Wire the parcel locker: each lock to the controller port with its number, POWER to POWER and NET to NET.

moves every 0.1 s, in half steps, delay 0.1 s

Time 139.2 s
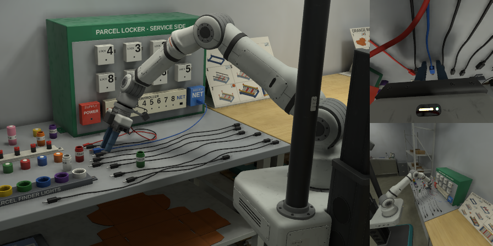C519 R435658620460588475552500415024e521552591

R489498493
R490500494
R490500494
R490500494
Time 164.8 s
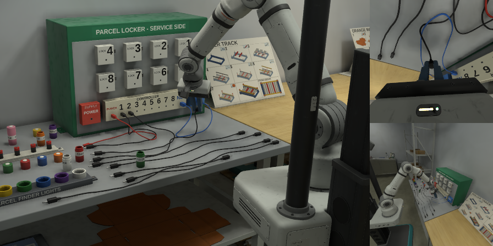C519 R509635666510588546402500520011e552523586

R404500481500446500500
R405502483500446500500
R403506484498446501500
R400510491499448503500
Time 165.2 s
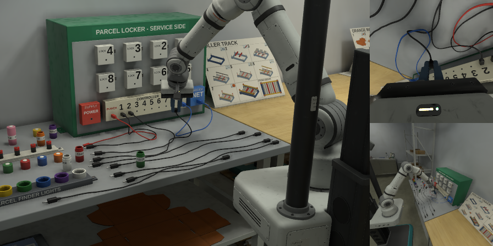C519 R489636662492589546402501482011e547525585

R397514497501448502500
R406516508500454500500
R418518517500464500500
R437518527500476500500
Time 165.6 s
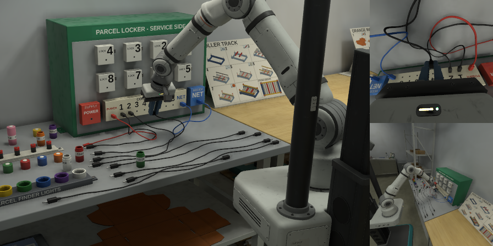C519 R469639663478589541413501451011e539532588

R459514528501488502500
R480508521
R493502508500498500500
hold
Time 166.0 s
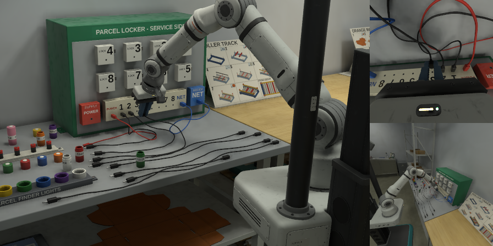C519 R463642667475589539416500446011e536537592

R500498500500500500500
hold
hold
hold
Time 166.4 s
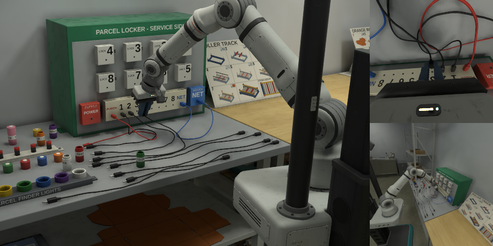C519 R463641667475589539416500446011e536537592

hold
R496498509
R491498517
R489500518
R492500514
R494498510
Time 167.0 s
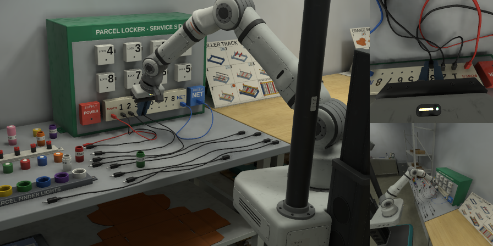C519 R462641670475589539416500446011e535540593

R494498510
R498500508501500502500
R499500505
hold
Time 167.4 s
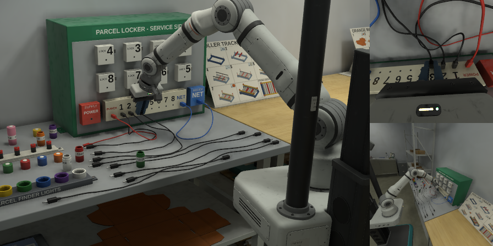C519 R461641671475589539416500446011e535540594

hold
R496500509
R491500517
R489500520
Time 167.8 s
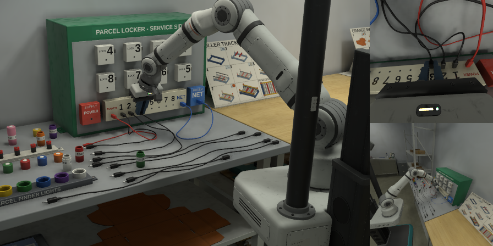C519 R460641672475589539416500446011e534541595

R489500520
R489500520
hold
hold
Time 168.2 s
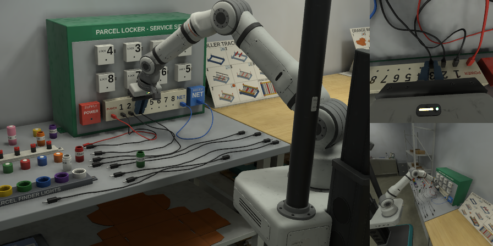C519 R459641673476589538416500446011e534543596

R491500517
R489500518
R496500509
R500500500
R502500499
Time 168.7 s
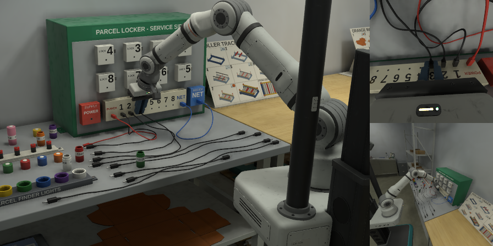C519 R460641673475589538416500446011e534542595

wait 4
R503498498
hold
hold
R502498499500500500500
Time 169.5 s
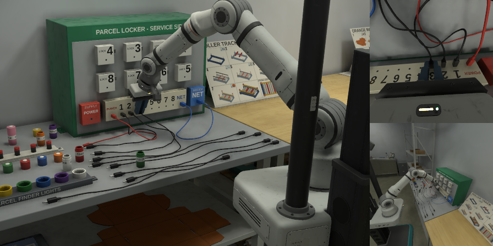C519 R460641673474588539416500446011e534542595

hold
hold
hold
R500498500
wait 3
R500500500500500500510
hold
hold
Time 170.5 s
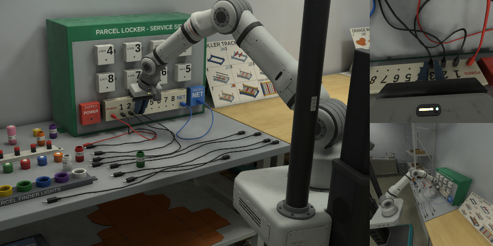C519 R459641673474588539416500446021e534542595

hold
R502494496
R512478484
R524462470500502500500
R544456456500510500500
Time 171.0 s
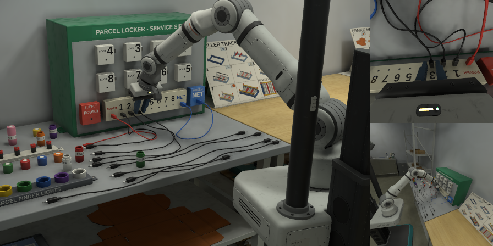C519 R461639671474588539416500446021e537537592

R565460449499518498500
R584470454499530498500
R597480468500540500500
R600490482500548500500
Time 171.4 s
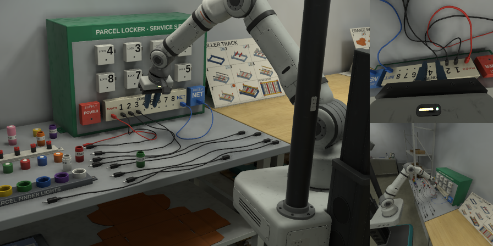C519 R476631662481588543408500460021e546525584

R601494491499550498500
R597496497499552498500
R597500500500552500500
R594502503500552500500
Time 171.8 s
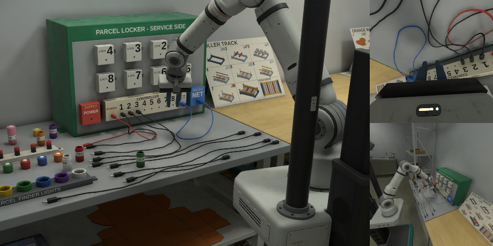C519 R496630661498588547400500495021e552521581

R595504505500552500500
R594506506499552498500
R593510504499552498500
R591512505500550500500
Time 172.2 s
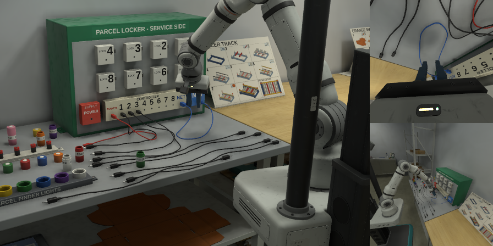C519 R516631662515588544405500532021e556519582

R592516507500550500500
R594520506500552500500
R591524505499552498500
R589530506499550498500
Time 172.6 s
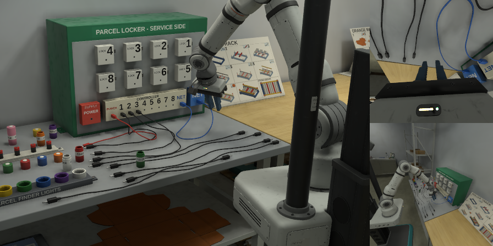C519 R535635664530589536424500564021e560520587

R586536506500548500500
R575542506500542500500
R556546505500532500500
R533542504500518500500
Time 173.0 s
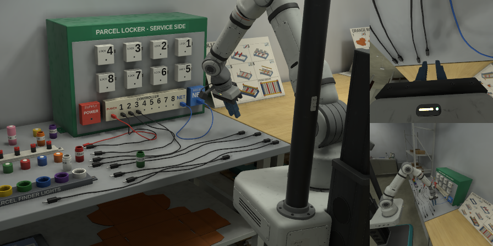C519 R552643665540589524448500586021e562524595

R516534500500508500500
R506518499
hold
R500500500
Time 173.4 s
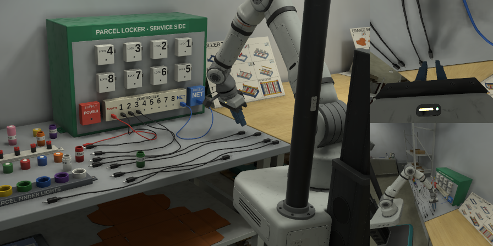C519 R555649665541589521453500588021e561526598

hold
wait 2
R497500499
hold
hold
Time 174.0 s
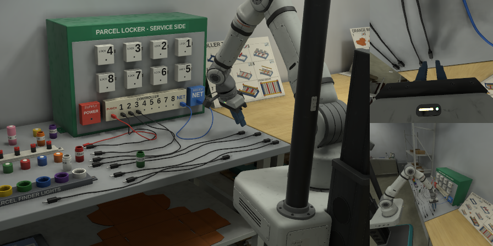C519 R555649665541589522453500588021e561527598

hold
R503516501501496497500
R504534500501492497500
R503540501
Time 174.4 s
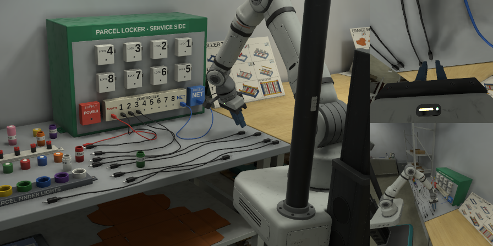C519 R555652665541588523451500587021e560528600

R503532501
R500522500
R500514500
R500506500
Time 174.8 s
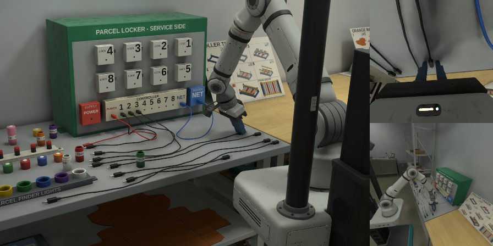C519 R556657666541588523450501587021e559531602

hold
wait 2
R500500500500500500479
hold
hold
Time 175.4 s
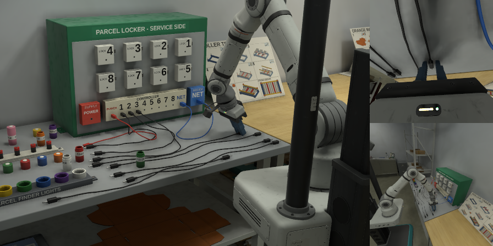C519 R556658666541588523450500587019e559531602

hold
hold
hold
R496488498500498500500
R491468496500496500500
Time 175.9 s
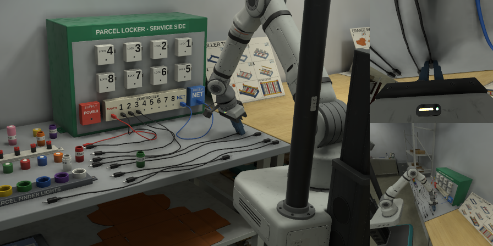C519 R556658666541588523450500587011e559531602

R475448496500488500500
R454436496500476500500
R435438496500464500500
R421444495500456500500
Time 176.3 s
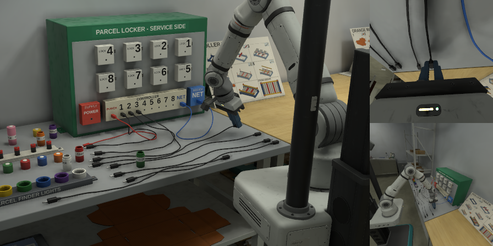C519 R549647665538588528440500580011e559524594

R413456497500450500500
R408466497498448501500
R410476496498446501500
R410482496500446500500
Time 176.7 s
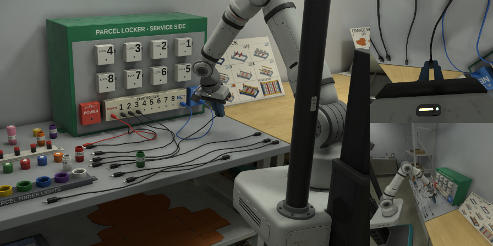C519 R530638664526588539415501553011e557521586

R411486498500446500500
R409490499500446500500
R409494499499446503500
R409498499499446503500
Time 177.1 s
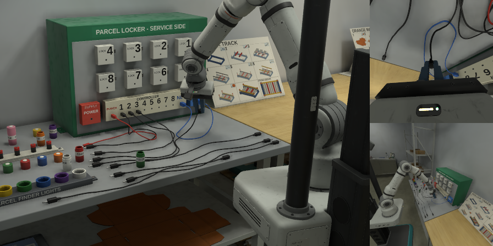C519 R512636663509588546401501517011e553521584

R409502502500446500500
R408506504500446500500
R406510508500446500500
R404514514500448500500
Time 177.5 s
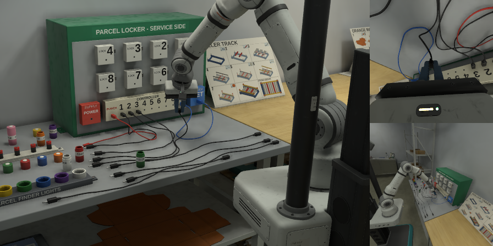C519 R492636663491589545402501478011e548525586

R409516522500454500500
R421518531501462502500
R441518534499474503500
R462514534500486500500
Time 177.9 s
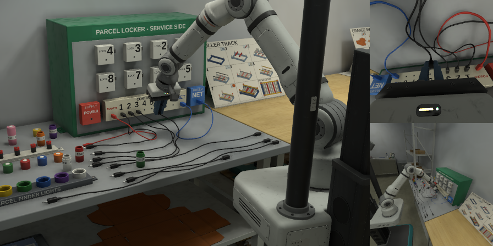C519 R474640668477589540414501450011e541533592

R479508524
R493502511
hold
hold
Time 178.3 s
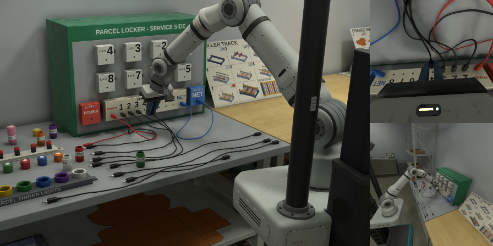C519 R470642672476589539416501446011e539536594

hold
R494498506499500503500
R487498514
R488500516
R491500512
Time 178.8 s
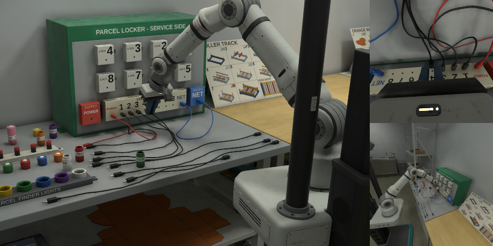C519 R469642673475589539416500446011e539538595

R494498510
R494500510
R495500507
hold
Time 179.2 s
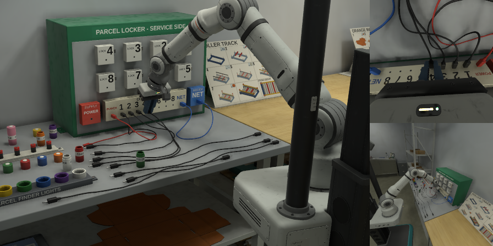C519 R467641676475588539416500446011e538539596

hold
R495500507
R492500514
R489500518
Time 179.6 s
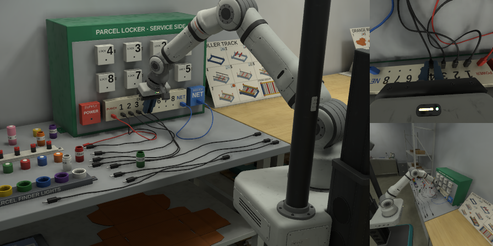C519 R467641677475589539416500446011e538540597

R489500518
R490500515
R493500511
hold
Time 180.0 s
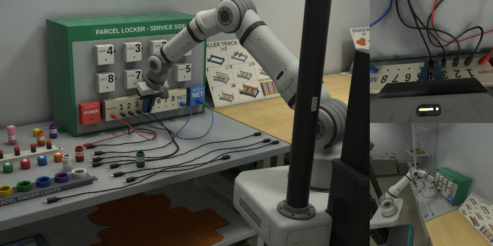C519 R466641678475589538416500446011e537542598

hold
R490500515
hold
R495500507
R500502500
R502500496
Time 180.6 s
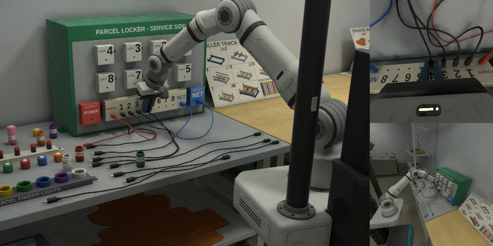C519 R466641678475589539416500446011e537541597

hold
hold
R502500496500500500510
hold
hold
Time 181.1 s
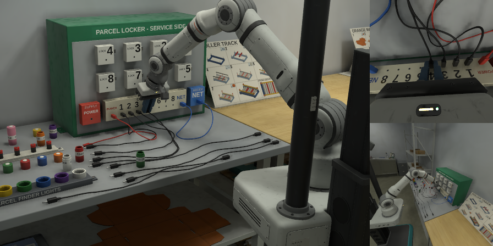C519 R466642678474588540416499446011e538541597

hold
R501496497
R507482489
R518466476
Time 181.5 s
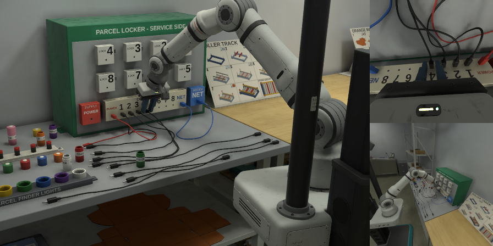C519 R466641677474588539416499446021e538539596

R541456458500508500500
R564460447500516500500
R586468448500526500500
R602478460497536499500
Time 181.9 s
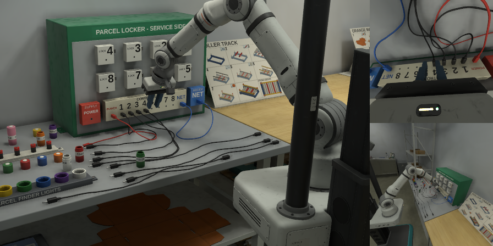C519 R477633668477588541412499453021e546527588

R607488473497544499500
R607494485499548498500
R605496490499550498500
R605498495499550498500
